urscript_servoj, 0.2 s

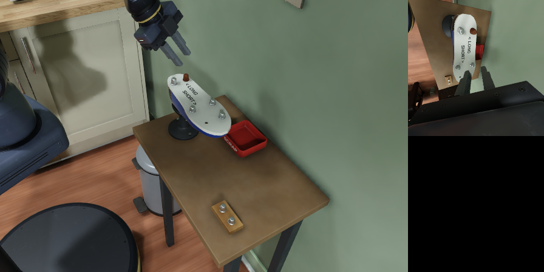R joints 36 14 106 -9 30 62, 413 -280 300, 37 -37 -85, 92 5 38, 26. Torso joints 544. Camera -147 -753 752, 58 41 -71, 60 -80 3
servoj([0.6302, 0.2363, 1.8451, -0.1629, 0.5204, 1.0860])
rq_move(195)
set_torso([0.544])

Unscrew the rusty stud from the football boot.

servoj([0.5731, 0.3395, 1.7064, -0.1748, 0.7343, 1.4332])
